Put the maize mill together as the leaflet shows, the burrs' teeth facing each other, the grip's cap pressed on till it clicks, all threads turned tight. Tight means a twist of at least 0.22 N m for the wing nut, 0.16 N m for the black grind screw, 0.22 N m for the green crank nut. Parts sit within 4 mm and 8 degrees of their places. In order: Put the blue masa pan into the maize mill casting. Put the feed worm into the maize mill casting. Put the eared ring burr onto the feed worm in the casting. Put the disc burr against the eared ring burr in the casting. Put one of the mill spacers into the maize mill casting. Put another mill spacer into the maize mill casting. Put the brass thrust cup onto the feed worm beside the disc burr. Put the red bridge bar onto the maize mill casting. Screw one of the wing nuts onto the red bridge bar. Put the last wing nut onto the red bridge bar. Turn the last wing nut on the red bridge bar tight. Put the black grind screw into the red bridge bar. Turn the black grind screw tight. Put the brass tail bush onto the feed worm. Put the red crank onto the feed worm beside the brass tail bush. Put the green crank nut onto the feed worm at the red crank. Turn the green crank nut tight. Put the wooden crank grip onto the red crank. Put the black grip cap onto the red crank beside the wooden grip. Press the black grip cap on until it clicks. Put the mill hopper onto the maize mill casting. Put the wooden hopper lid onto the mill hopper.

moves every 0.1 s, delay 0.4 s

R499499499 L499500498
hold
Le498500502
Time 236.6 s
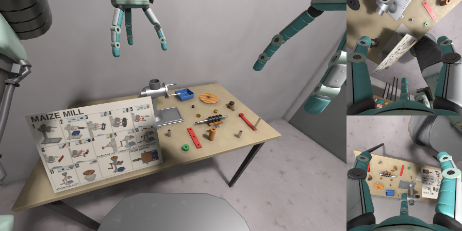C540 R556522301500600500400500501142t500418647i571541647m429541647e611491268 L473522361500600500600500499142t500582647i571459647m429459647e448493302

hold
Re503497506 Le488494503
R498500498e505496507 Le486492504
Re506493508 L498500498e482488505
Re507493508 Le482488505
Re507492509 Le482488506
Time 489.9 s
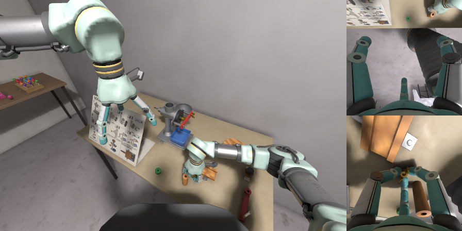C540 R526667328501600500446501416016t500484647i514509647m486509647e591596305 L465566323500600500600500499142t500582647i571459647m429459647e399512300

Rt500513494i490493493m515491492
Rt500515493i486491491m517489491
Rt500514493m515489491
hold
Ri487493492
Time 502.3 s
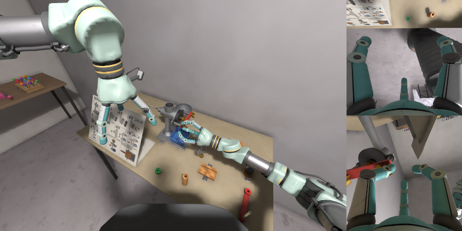C540 R513617365414500551464429439041t500470647i524514646m476514647e610607282 L465566323500600500600500499142t500582647i571459647m429459647e399512300

R507515512494500504500t500495501
R503519504494501503500t500494502
R498519497494501503500t500493502
R494515489494500503500t500494502
R491509484493500504500t500495501
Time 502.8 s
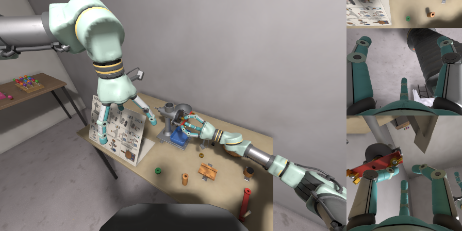C540 R517615372414500550468422445036t500478645i524514646m476514647e609604286 L465566323500600500600500499142t500582647i571459647m429459647e398512300

R490500482493500504500
R491492483493500504500
R493485487494500504500t500501499
R496480493494500504500t500503499
R500478500494500504500t500505499
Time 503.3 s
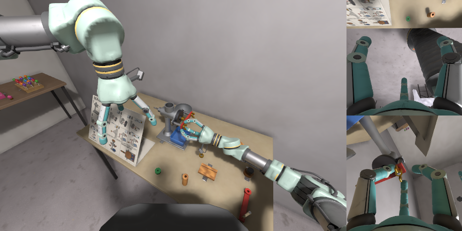C540 R516622370414500551472416453042t500469648i524514646m476514647e607607284 L465566323500600500600500499142t500582647i571459647m429459647e398512299

R504478507494500504500t500507498
R508482513494500503500t500508498
R511488519495500503500t500506498
R513498520495500503500t500504499
R512506519495500503500
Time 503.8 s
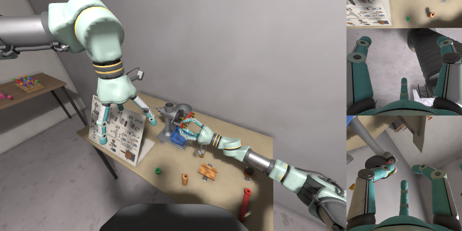C540 R514616366414500551477410462043t500467648i524514646m476514647e610605283 L465566323500600500600500499142t500582647i571459647m429459647e398512300

R509514514494500503500t500498501
R505518508494500503500t500496502
R500519500494501504500t500495502
R496518493494501504500t500494502
R492512486494500504500t500493502
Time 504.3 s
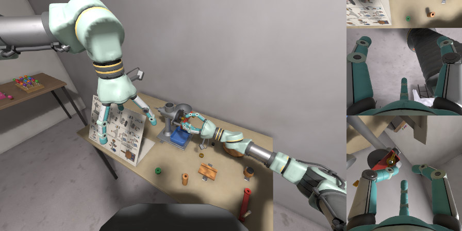C540 R518614373414500550482406470036t500478645i524514646m476514647e610600288 L465566323500600500600500499142t500582647i571459647m429459647e399512300

R489506482493500503500t500494502
R489497482493500503500
R491489484493500504500
R494483490494500504500
R498479496494500504500t500503499
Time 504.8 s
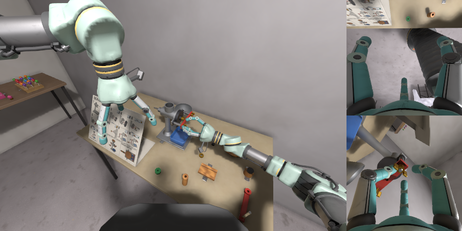C540 R518620372414500551487403478040t500472647i524514646m476514647e608604286 L465566323500600500600500499142t500582647i571459647m429459647e398512299

R502479504494500504500
R506481510494500504500t500506498
R509487515t500507498
R512494518
R511501516500500500500t500505499
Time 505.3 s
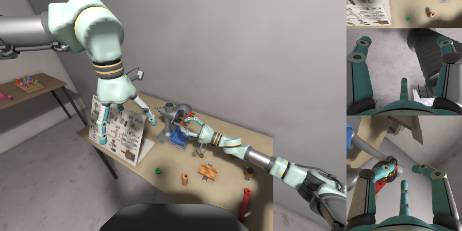C540 R515616368414500551492401488043t500467648i524514646m476514647e611603285 L465566323500600500600500499142t500582647i571459647m429459647e398512300

R509505512
R505506507
Rt500498500
Rt500496501
Rt500495501
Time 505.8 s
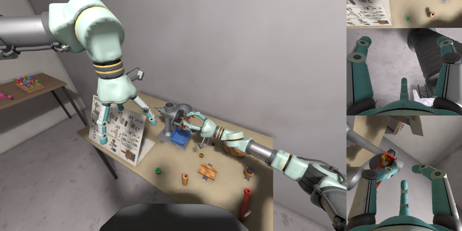C540 R518612374414500551496400493037t500476646i524514646m476514647e611598289 L465566323500600500600500499142t500582647i571459647m429459647e399512300

Rt500494501
Rt500494502
Rt500494502
R500501499t500494502
R502505500
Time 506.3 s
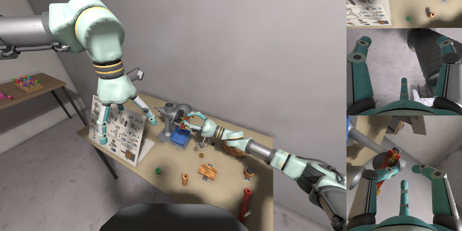C540 R519614375414500551496400493037t500476645i524514646m476514647e610598290 L465566323500600500600500499142t500582647i571459647m429459647e399512300

R503509501t500495501
R502513500t500495501
R500514498
R497514495t500494502
R496513493t500493502
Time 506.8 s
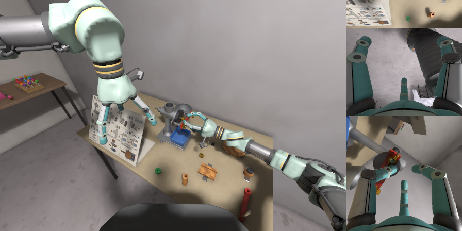C540 R520614376414500551496400493039t500473646i524514646m476514647e610598290 L465566323500600500600500499142t500582647i571459647m429459647e399512300

R494512490
R493511488t500489503
R492509487t500488503
R492508487t500487503
R492507487t500486503
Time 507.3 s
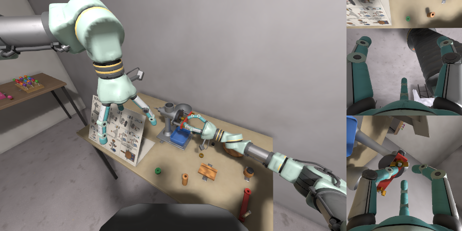C540 R520618375414500551496400492037t500477645i524514646m476514647e609601289 L465566323500600500600500499142t500582647i571459647m429459647e398512300

Rt500485503
Rt500484504
Rt500483504
R493506490
Rt500483503
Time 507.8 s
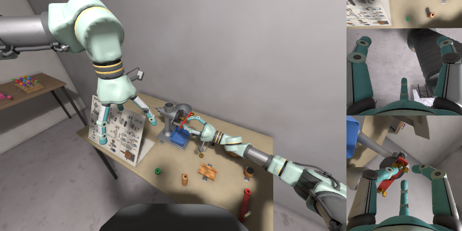C540 R519620373414499552495401491037t500477645i524514646m476514647e609603286 L465566322500600500600500499142t500582647i571459647m429459647e398512299

Rt500483503
Rt500483503
Rt500483503
Rt500483503
R494506493t500483503
R497504497t500483502
R498502500t500485502
